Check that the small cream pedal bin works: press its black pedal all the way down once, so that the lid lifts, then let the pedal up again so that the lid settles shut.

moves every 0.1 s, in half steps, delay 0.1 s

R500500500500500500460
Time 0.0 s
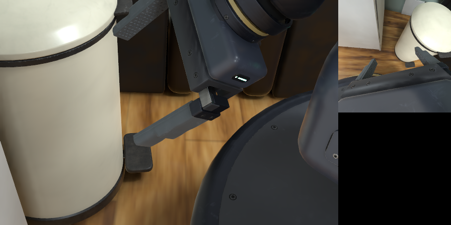C542 R492567335433573514477462590110e494448335

R501500510500498500460
R503502522500496500460
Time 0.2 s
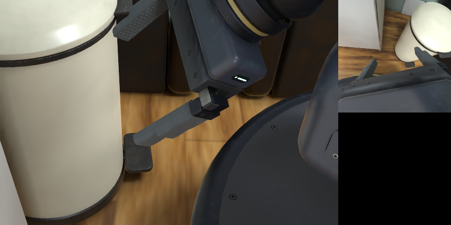C542 R492567335433573513476462589104e494448335

R505508539498492501460
R505516553496490501460
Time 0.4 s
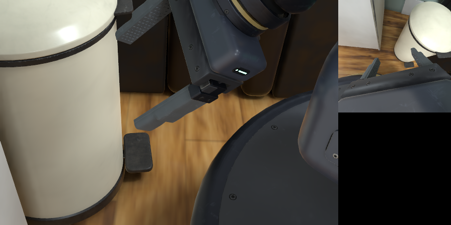C542 R492568338433573512475462589086e496448340

R509530564496488501460
R513544570498484501460
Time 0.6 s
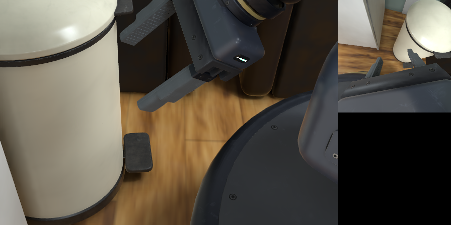C542 R493570345432573508471463588068e500449353

R515558569498484501460
R514566565496486501460
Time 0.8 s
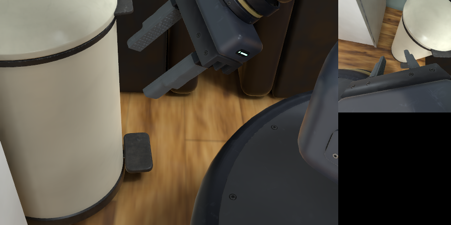C542 R494576353432573504466464587050e507454369

R513574559496488501460
R514578554498490501464
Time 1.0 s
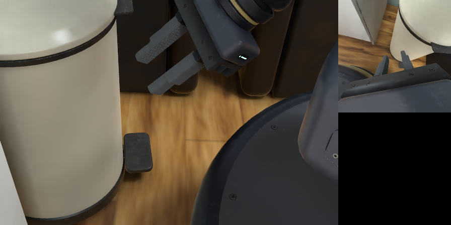C542 R496584360431573499462465585032e514460381

R512582549498492501500
R512584547496492501500
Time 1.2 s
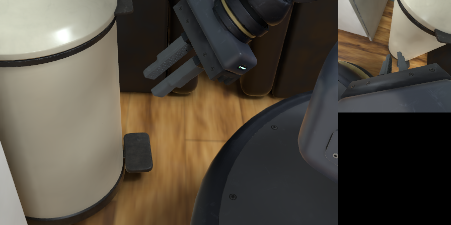C542 R497593365431572496459465584014e520468389

R509584546498492501500
R507586546497494499500
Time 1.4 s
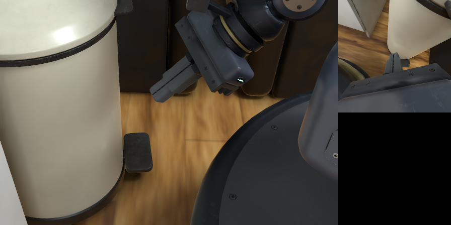C542 R498602370431572493456466583000e525477395

R505586545497496499500
R503584546498496501500
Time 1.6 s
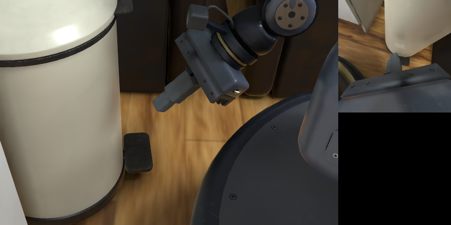C542 R499612375431572491454467583000e529485399

R500580544498496501500
R499570540
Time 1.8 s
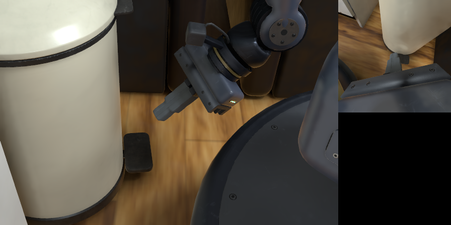C542 R499621380431572489453467582000e532494401

R496556533
R497544528
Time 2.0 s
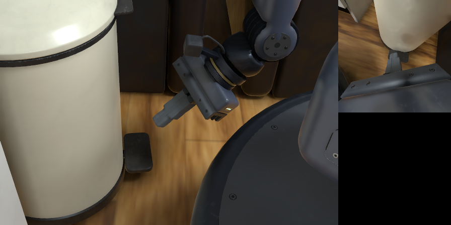C542 R499629385431572488453468582000e534501402

R498526518498502501500
R498510507
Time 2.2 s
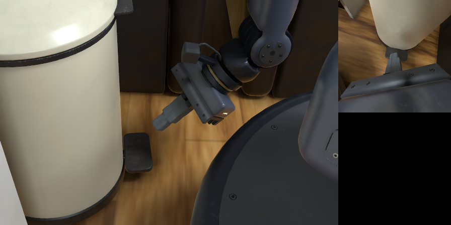C542 R499633387431572488453468582000e535506402

R498500501500500500500
R500498500
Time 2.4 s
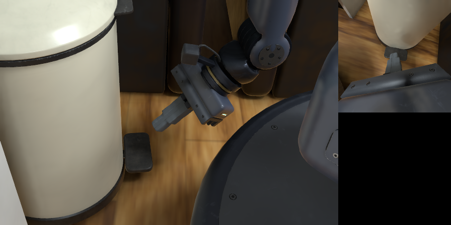C542 R498634388431571488453469583000e536507402

hold
R491506499
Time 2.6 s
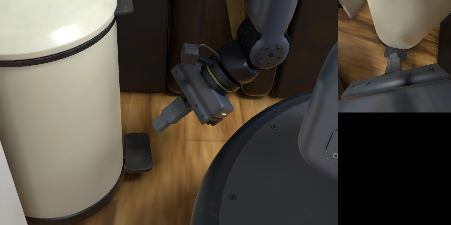C542 R498634388431572488453468582000e536507402

R478518499
R470530498
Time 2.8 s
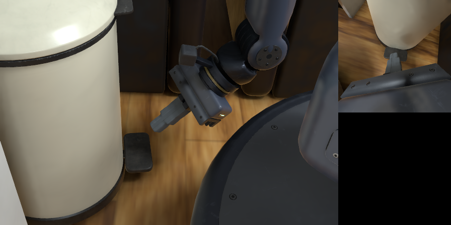C542 R497635388431572488453468582000e535508402

R468536498
R474540498
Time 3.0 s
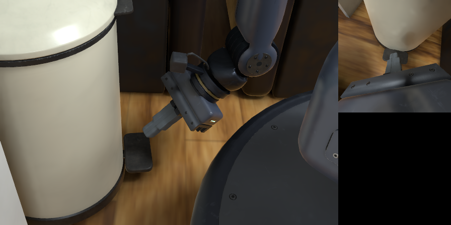C542 R493639387431572488453469582000e532511400

R485542499
R494538500
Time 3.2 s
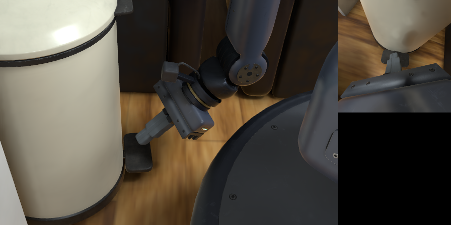C542 R491643387431572488453469582000e530515398

R498530501
R498528501
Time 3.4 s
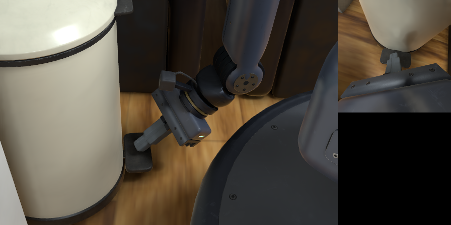C542 R490647387431571488453468582000e530519396

R500526500
R500532500
